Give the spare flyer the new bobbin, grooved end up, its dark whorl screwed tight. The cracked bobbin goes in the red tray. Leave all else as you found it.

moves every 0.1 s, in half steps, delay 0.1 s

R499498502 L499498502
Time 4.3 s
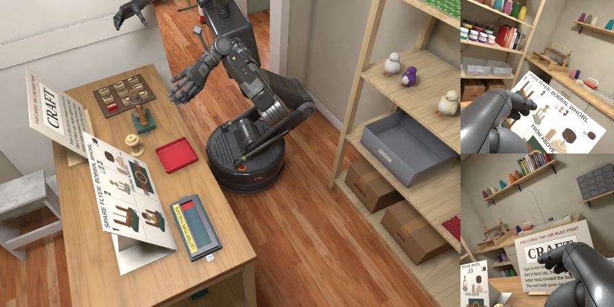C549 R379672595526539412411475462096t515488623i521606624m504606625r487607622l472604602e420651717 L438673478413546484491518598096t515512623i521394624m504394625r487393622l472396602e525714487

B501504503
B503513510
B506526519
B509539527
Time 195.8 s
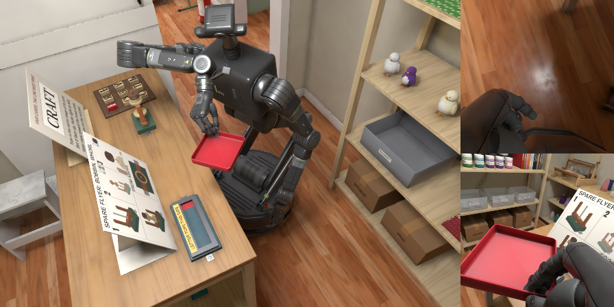C549 R466700454532588465443488419000t515539624i524550625m507552624r490543555l478542551e393662530 L510888473438568538470434569052t515499625i515408626m506456574r490459566l479461559e560774505

B493485435
B493486440
B494487444
B495489450
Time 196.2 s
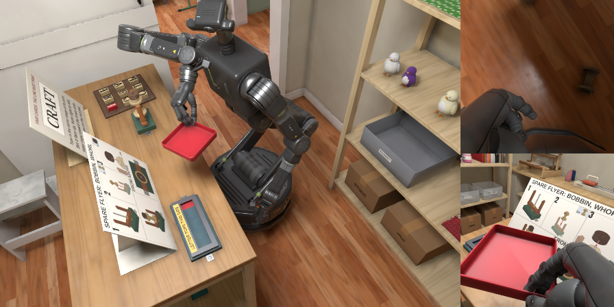C549 R447700468524588459429488431000t515539624i524550625m507552624r490543555l478542551e390662556 L494888479446568549484434574052t515499625i515408626m506456574r490459566l479461559e549774500

B495490456
B496491462
B497493468
Rt504536480m497484490 B498495475
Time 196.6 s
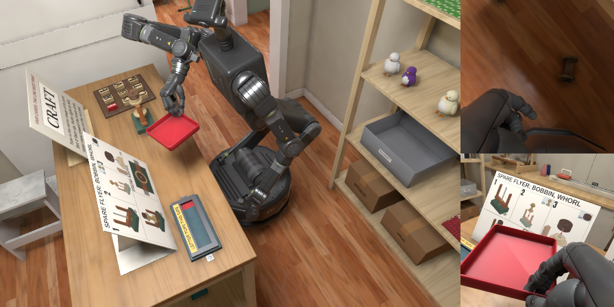C549 R436700480519588456420488441000t515539624i524550625m507552624r490543555l478542551e391662573 L484888484453568556494434575052t515499625i515408626m506456574r490459566l479461559e542774499

B498496481
B499497488
B499499495
hold
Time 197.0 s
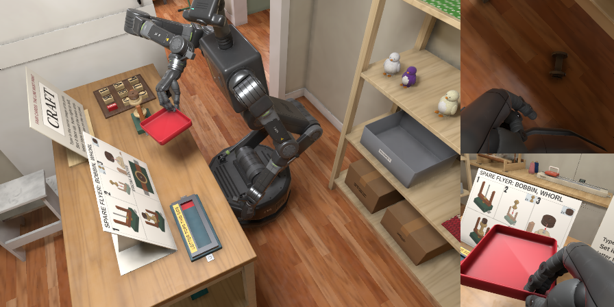C549 R432700485516588456417488445000t515539624i524550625m507552624r490543555l478542551e391662578 L480888487456568558497434575052t515499625i515408626m506456574r490459566l479461559e540774498

hold
hold
hold
R498516506
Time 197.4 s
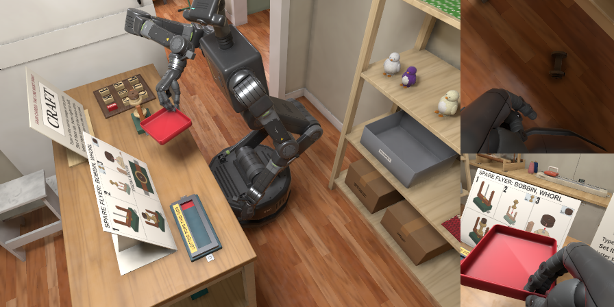C549 R432700484516588456417488445000t515539624i524550625m507552624r490543555l478542551e391662578 L481888486455568558497434575052t515499625i515408626m506456574r490459566l479461559e540774498

R498538510499502502500
R498564512
R497580514499504504500
R496590516e491534484
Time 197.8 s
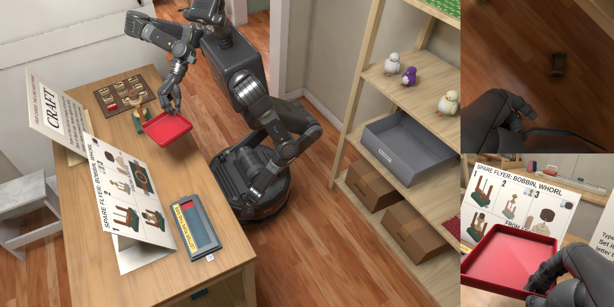C549 R432710486515588455417487446000t515539624i524550625m507552624r490543555l478542551e389667576 L481888486455568558497434575052t515499625i515408626m506456574r490459566l479461559e540774498

R498590516499504504500
R497590518499504504500
R497592518499506504500
R496592518e494552476
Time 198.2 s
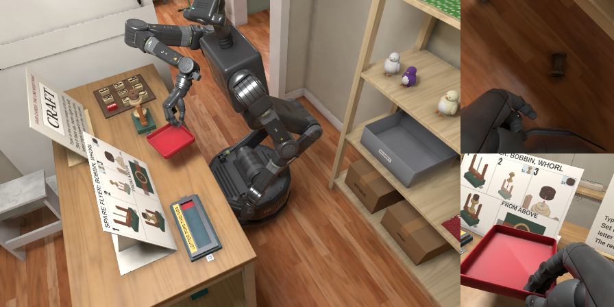C549 R431729489511588454416484449000t515539624i524550625m507552624r490543555l478542551e387676572 L481888486455568558497434575052t515499625i515408626m506456574r490459566l479461559e540774498

R496586516499504502500e495546479
R498574512e499542480
R499558508497502501500
R499542504
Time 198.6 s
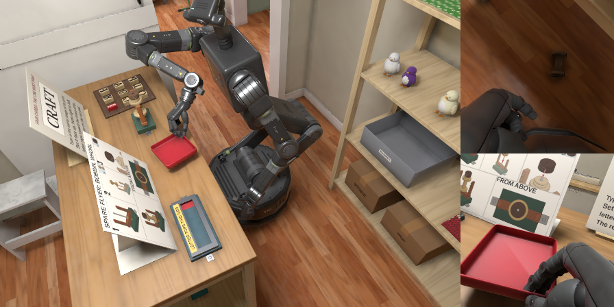C549 R431746491509588454415483450000t515539624i524550625m507552624r490543555l478542551e386685568 L481888486456568558497434575052t515499625i515408626m506456574r490459566l479461559e540774498

R499530504e495538496
R497518501e493536502
R499514502e496534500
R497506501e497520501
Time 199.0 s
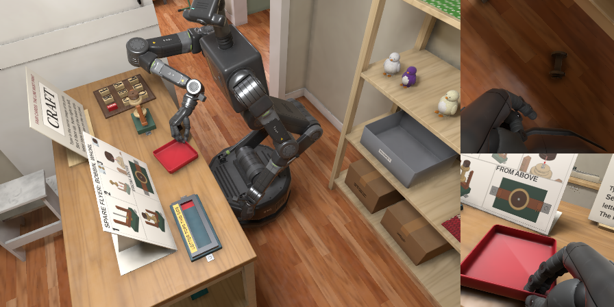C549 R431752491509588453415483451000t515539624i524550625m507552624r490543555l478542551e385693568 L481888486456568558497434575052t515499625i515408626m506456574r490459566l479461559e540774498

Rt505535481e500510500
hold
hold
R499506502
R499510502
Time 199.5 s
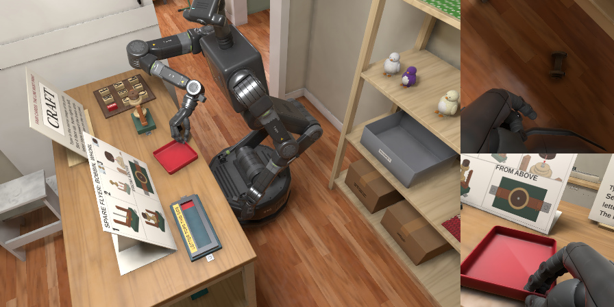C549 R431752491509588453415482451000t515539624i524550625m507552624r490543555l478542551e385694568 L481888486455568558497434575052t515499625i515408626m506456574r490459566l479461559e540774498

hold
R499510502502500501500
hold
hold
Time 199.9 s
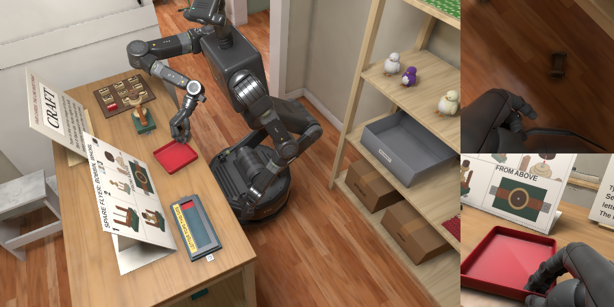C549 R431752491508588453415482451000t515540624i524550625m507552624r490543555l478542551e385694568 L481888487455568558497434575052t515499625i515408626m506456574r490459566l479461559e540774498

R499504502t502519492i497489495m498491495 L493504495495510496500t500496500i500504500
R499500502t500499500i500499500m500499500 L488508491488522491500t500491500i500510500
Ri500501500m500501500 L485512484482532485500t500490500i500510500
R499500502t500499500i499501500m501501500 L489516479479536481500t500490500i500508500
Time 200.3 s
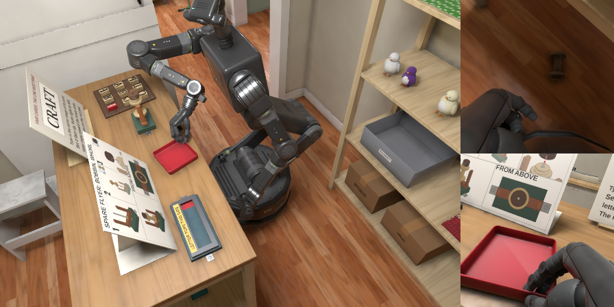C549 R431752491508588453415482451000t515538624i525551626m507553624r490543555l478542551e385694568 L480890485464573558503438579043t515493625i515415626m506456574r490459566l479461559e537776499

R499500502500502500500t500499499i500502499m500502499 L494516472475538482500t500492499i501508499m500500499r500500499l500500499
R499496502t500498500i500503500m500502500 L502512467470538482500t500502500i500501500m500500501r500501500l500500501
R500484500t500492500i501513500m500509500r500498504l500499503 L510510463470538482500t500499500i500499500m500500501l500500501
R499470502t500487500i500515500m500513501r500499503 L514508463470538482500i500498500r500500501
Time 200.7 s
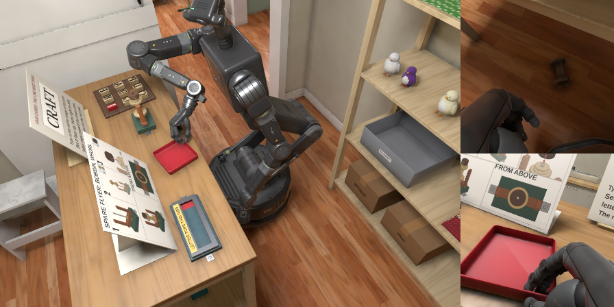C549 R431752491508588453414482452004t515535624i524555625m507555624r490543555l478542551e385693568 L480893479489586550518453586034t515487625i515421625m506456574r490460566l479461560e531778500

R499458502t500491500i499511500m499511501r500498507l501498506e499470508 L514506463470540484500
R499450502i499505500r500499504l501500504e501464509 L514504463469540486500l500500499
R499434502l500500503e501456513 L516502463470542489500
R494418504501500498500m500501500r500500502l500500502e499450525 L517500466472544489500
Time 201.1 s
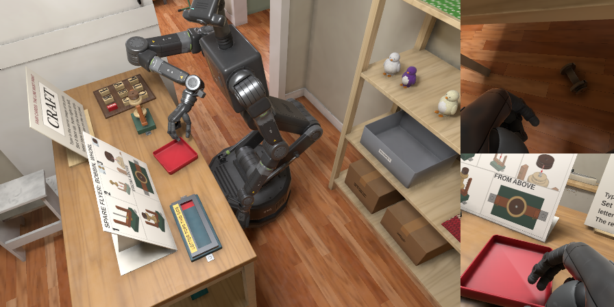C549 R431743491508588453414482452027t515525624i524568625m507567625r490541562l478540557e386686570 L484895470510595530539468587033t515486625i515420625m506456575r490460566l479461560e529779500

R481408510501498496500r500500502e493448547 L516498470476544491500
R466406515502496494500r500500502e487452568 L514498473478544492500
R449408521504492491500r500500502l501500501e482462592 L513498477479546494500
R437412525504490489500r500500502e483474602 L512498481481548495500
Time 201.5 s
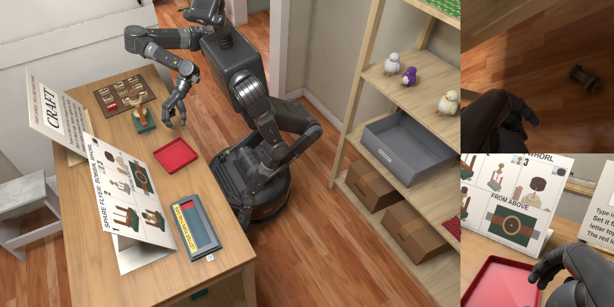C549 R426725493511588455415485450028t515525624i524568625m507568625r490541564l478540558e383676583 L487896463522597508563479575032t515486625i515420625m506456575r490460566l478461559e530779500

R431414530505490487500e484486605 L510498485484548496500
R429414529505490487500l500499501e492488595 L509500488487548495500
R429416529504490489500e497490582 L505500491489550496500
R430416527504490489500e500494568 L502502494491550496500
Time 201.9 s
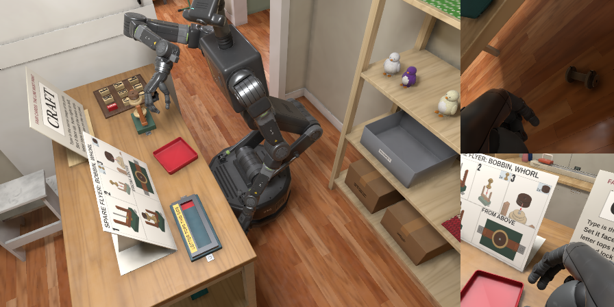C549 R413707499522589459417495444028t515525624i524568625m507568625r490540566l479539559e382674603 L489896459525596489585484550032t515486625i515420625m506456575r490460566l478461559e531778497

R431416530504492489500e504494553 L500502494493550497500
R429416529505492487500 L499502497494550498500
R429416529505490487500 L497500497496552499500
R429414529504490489500 L493500495498552499500
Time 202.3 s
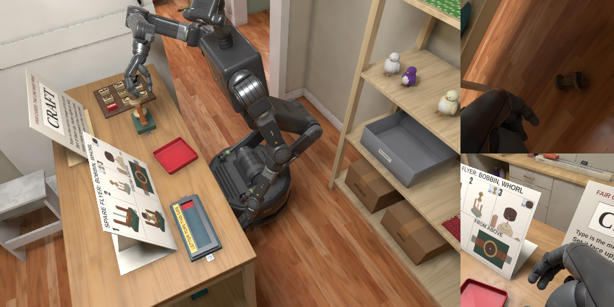C549 R399690505532587463421504439028t515525624i524568625m507568625r490540566l479539560e382673611 L489896458520595476597484518032t515486625i515420625m506456575r490460566l478461559e532777492

R432416528504490489500 L491500490498550499500
R430414527504490489500 L486500486498550499500
R430416527504490489500 L482498480497550501500
R432418528504490489500 L476494474497548501500
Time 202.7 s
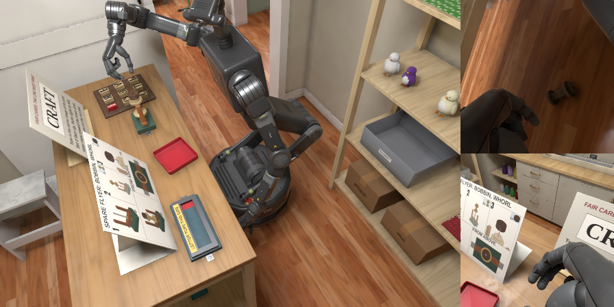C549 R385672511542585469426512433028t515525624i524568625m507568625r490540566l479539560e383670610 L486897455511594468597483482032t515486625i515420625m506456575r490460566l479461559e530777483

R434422527506492489500 L478492474497540501500
R440424524506492489500e521458457 L481492478497530501500
R452440520503494493500e520458463 L489496489
R468460516502496494500e516470470 L495496496500506500500
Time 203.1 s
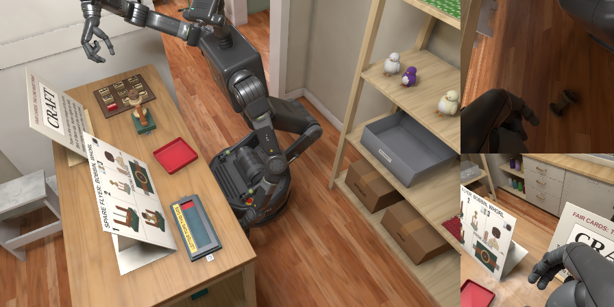C549 R372657517551582475432520429028t515525624i524568625m507568625r490540566l479539560e387662602 L481895450501594465589483458032t515486625i515420625m506456575r490460566l479461559e526776477

R483480511
R496490505
hold
hold
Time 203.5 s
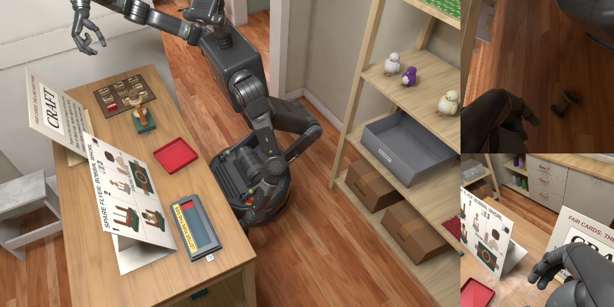C549 R369653518553582476433522429028t515525624i524568625m507568625r490540566l479539560e388661599 L481895450501594465589483457032t515486625i515420625m506456575r490460566l479461559e526776477

hold
R499500502 L500500500
R497508501e492518493 L502508501e499508504
R496522500e483542483 L504518501e503520499
R494538500501500498500e474564477 L507532505e507530492
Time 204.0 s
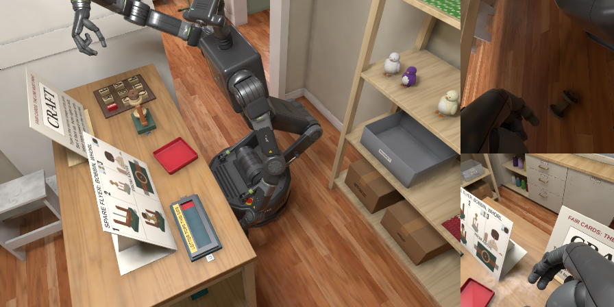C549 R369655518552582476433522429028t515525624i524568625m507568625r490540566l479539560e386665598 L482897450501594465589483457032t515486625i515420625m506456575r490460566l479461559e525778477

R494548498e472574479 L506544502501500498500e502540490
R496558499501500498500e468582482 L504556501e489550494
R498556499e470578484 L502554501e491550495
R499548502e474570484 L503548503e501546492
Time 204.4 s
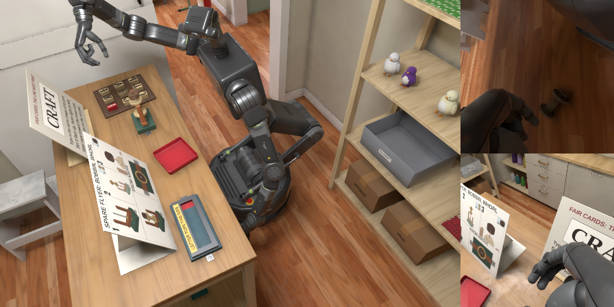C549 R367667517553581476433523429028t515525624i524568625m507568625r490540566l479539560e379681594 L483908451502594466589483457032t515486625i515420625m506456575r490460566l479461559e524787475

R501542503e476562484 L502540501e508542490
R503540503e478560485 L502540501500500500500e508542490
R501542503e476562484 L502542501e508542490
R499542502e477560483 L500542500e509544488
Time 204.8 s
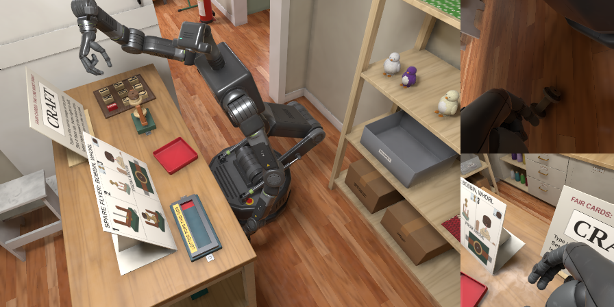C549 R367676517553581476433523429028t515525624i524568625m507568625r490540566l479539560e374694592 L483917451502594466589482457032t515486625i515420625m506456575r490460566l479461559e526796473

R501544503e477562481 L500542500e506544489
R504540501e477558481 L500540500e506542489
R506536502e480556480 L498538499e506542489
R505536504e480556480 L498538499e507542488
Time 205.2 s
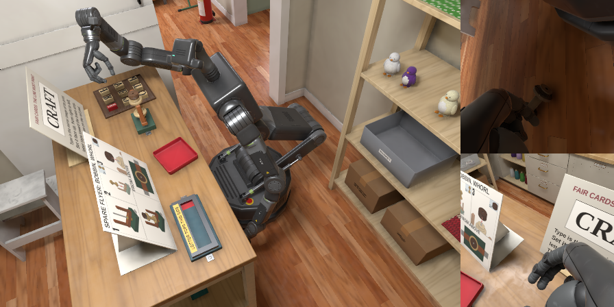C549 R367685517553581476433523429028t515525624i524568625m507568625r490540566l479539560e370706588 L483927451502594466589482457032t515486625i515420625m506456575r490460566l479461559e527805471

R504536506e480556480 L496538499e507542488
R507530505e484548481 L494534498499500502500e510540485
R509518505499500502500e489532485 L493522497e516530480
R512500507e498510495 L491508495499500504500e511516483
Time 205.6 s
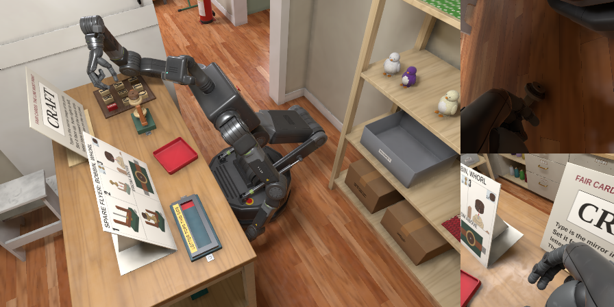C549 R368692518553581476433523429028t515525624i524568625m507568625r490540566l479539560e366716584 L482934450502594466589483457032t515486625i515420625m506456575r490460566l479461559e529813468

R511492506 L494498498
R507492505
hold
hold
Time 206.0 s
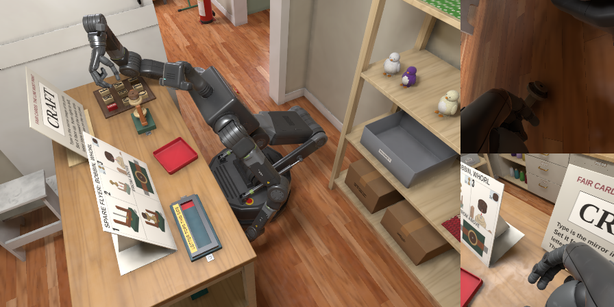C549 R370691518552582476433522429028t515525624i524568625m507568625r490540566l479539560e367715584 L481933450500594465589484457032t515486625i515420625m506456575r490460566l479461559e530813467

hold
L479504505498500499500
L457510512
L435516518496498499500
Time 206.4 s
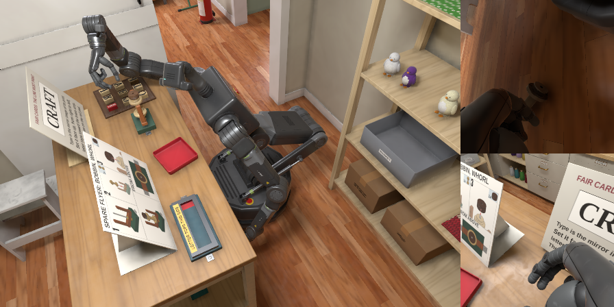C549 R369691518553582476433522429028t515525624i524568625m507568625r490540566l479539560e367715584 L477935451501594465589483457032t515486625i515420625m506456575r490460566l479461559e528815466

L426518519
L419518521496500499500
L421518522497500497500
L421518523
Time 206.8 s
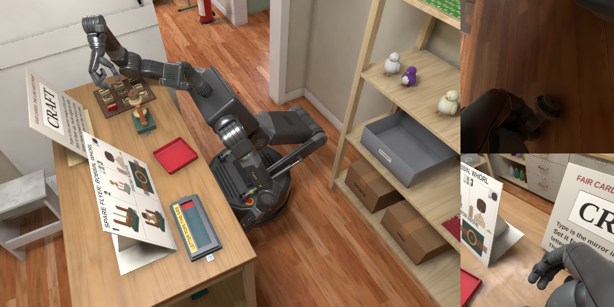C549 R369691518553582476433522429028t515525624i524568625m507568625r490540566l479539560e367715584 L461939455502593462589481459032t515486625i515420625m506456575r490460566l479461559e517820466

L423520518496498499500
L440528507
L459536495
L478538485
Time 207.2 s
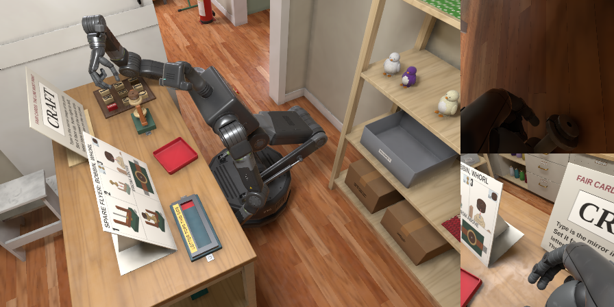C549 R369691518553582476433522429028t515525624i524568625m507568625r490540566l479539560e367715584 L448945457503592461589480460032t515486625i515420625m506456575r490460566l479461559e503826469

L489534483
L499528485
L502524490
L502520488498500499500
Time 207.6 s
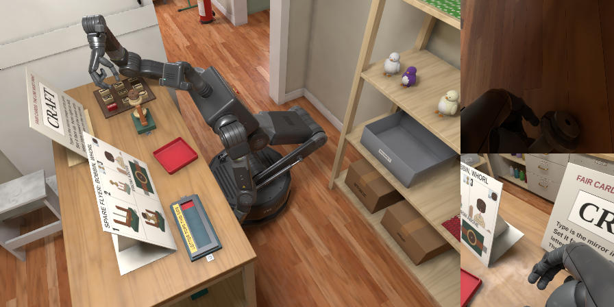C549 R369691518553582476433522429028t515525624i524568625m507568625r490540566l479539560e367715584 L447952454503592461589480460032t515486625i515420625m506456575r490460566l479461559e491830475

L502516494
L502508501500500500500e444498502
L500502504e468498499
Le488498498
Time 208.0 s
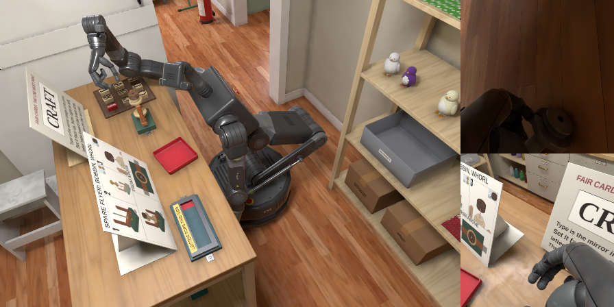C549 R369691518553582476433522429028t515525624i524568625m507568625r490540566l479539560e367715584 L447954453503592461589480460032t515486625i515420625m506456575r490460566l479461559e481830476

hold
hold
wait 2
L500496500
hold
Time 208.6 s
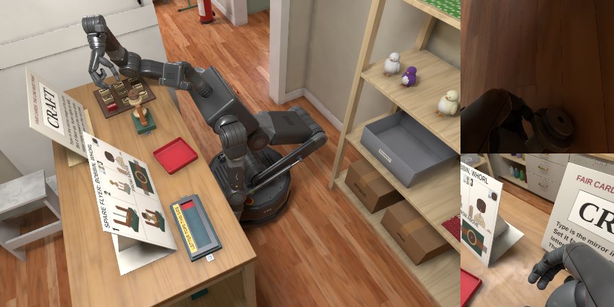C549 R369691518553582476433522429028t515525624i524568625m507568625r490540566l479539560e366715584 L447954453503592461589480460032t515486625i515420625m506456575r490460566l479461559e481830476

L500496500
hold
hold
Lt500497500i500503500
Lt500492500i500508500
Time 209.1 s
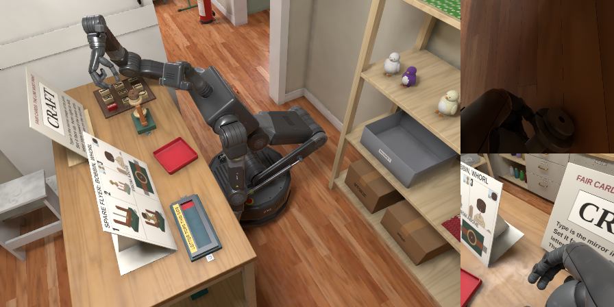C549 R369691518553582476433522429028t515525624i524568625m507568625r490540566l479539560e367715584 L447954453503592461589480460032t515485625i515421625m506456575r490460566l479461559e482830476

Lt500488500i500512500
Lt500489500i500512500
Lt500492500
Lt501490498i501510498m500500498r500500499
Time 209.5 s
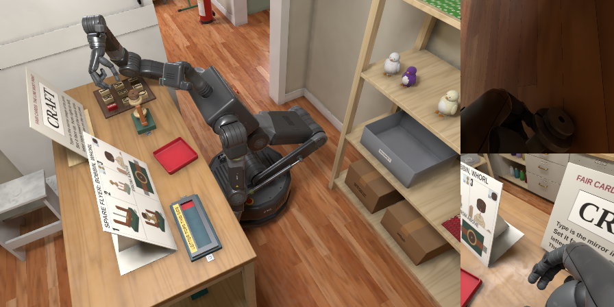C549 R369691518553582476433522429028t515525624i524568625m507568625r490540566l479539560e367715584 L447954453503592461589480460013t515473625i515434625m506456575r490460566l479461559e482830476

Lt502476492i503523492m500500497r500500497l501499498
Lt504464483i506535483m500500497
L501494498t504463481i507537480m500500497r500500497l501500497
L503484497t504464482i507536480m500500497r500500497l500500498
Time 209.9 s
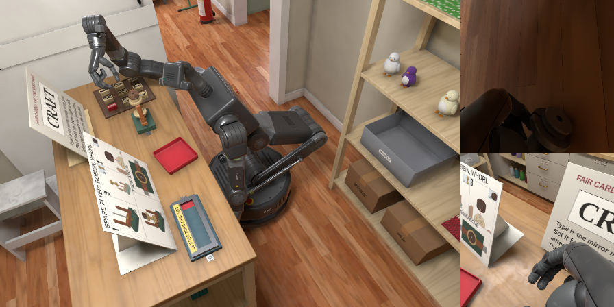C549 R369691518553582476433522429028t515525624i524568625m507568625r490540566l479539560e367715584 L447954453503592461589480460000t517459621i518449621m506456569r490460563l479460557e482830476

L509474499t501476488i503519490m500500498r500500497l500500498
L521464501t500478490i502514493m500499498r500500497l500500498
L535460503t500482492i502510496m500500498r500500497l501499498
L551462500t499487495i500505499m500500498l500499498
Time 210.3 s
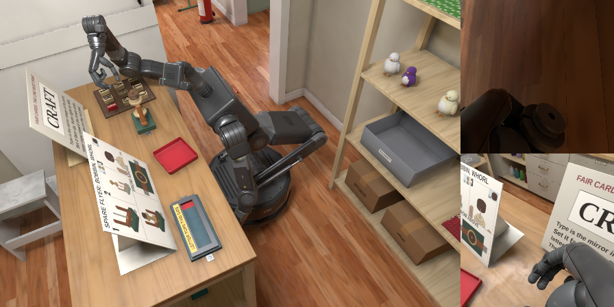C549 R369691518553582476433522429028t515525624i524568625m507568625r490540566l479539560e367715584 L451948453503592461589479460000t518459621i520451620m506454565r490460560l479460554e500827472

L558466498t498494498i497500501r500499497l500499498
L562468495t499496499l500500498
L564468494t500498500i498499501m500501500l500499498
L565468492t500499501i499497502r500499499
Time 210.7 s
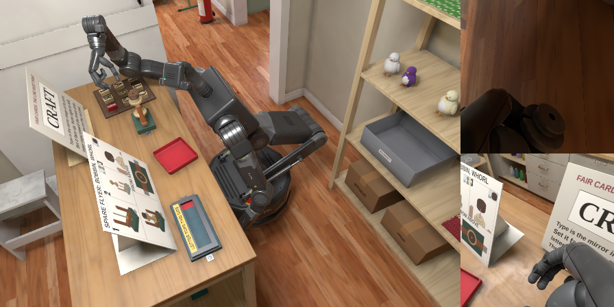C549 R369691518553582476433522429028t515525624i524568625m507568625r490540566l479539560e366715584 L464941452503592461589480460000t516461622i517447623m506454563r490459557l478459552e516822468

L564468494t500500501i499497502m500501501r499498500l500499500
L562468494t500501501m500501503r500499501l500500502
L560468495m500501504r500500503l501501503
L551474496m500501504r500501503
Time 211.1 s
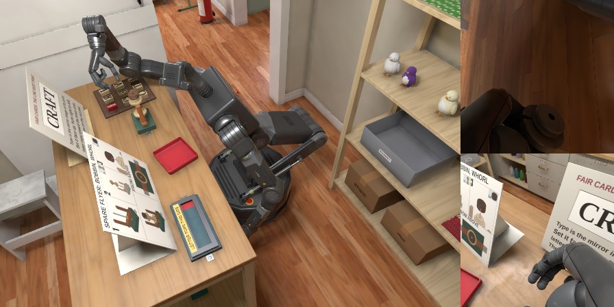C549 R369691518553582476433522429028t515525624i524568625m507568625r490540566l479539560e366715584 L477935451503592461589480460000t516462624i516444625m507456565r490458558l478459553e527815468

L539480498m500501504r500501503l501501503
L522488498t500501500m500500504r500501503
Lr500501503l500501502
Li500501500m500500503l500501502
